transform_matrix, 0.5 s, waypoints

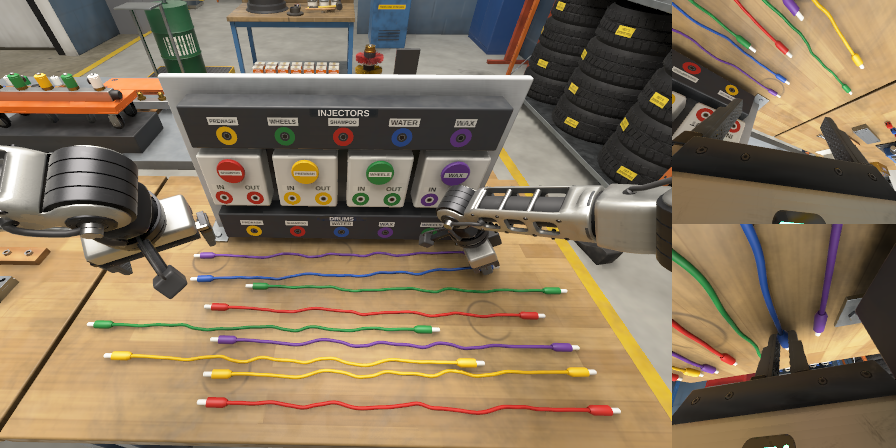R 510 -324 23, 3 -53 -85, 100 5 0, 13. L 405 252 200, 39 20 -90, -45 89 0, 110. Base. Head 0 46. Camera 121 0 554, 70 0 -72, 0 -100 0
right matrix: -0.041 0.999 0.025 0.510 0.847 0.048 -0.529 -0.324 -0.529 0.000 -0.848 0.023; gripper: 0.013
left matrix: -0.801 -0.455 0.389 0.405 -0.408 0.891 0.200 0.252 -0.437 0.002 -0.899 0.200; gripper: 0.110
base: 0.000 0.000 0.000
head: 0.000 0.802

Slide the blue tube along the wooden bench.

right matrix: -0.042 0.999 0.026 0.509 0.847 0.049 -0.529 -0.371 -0.530 0.000 -0.848 0.016; gripper: 0.025
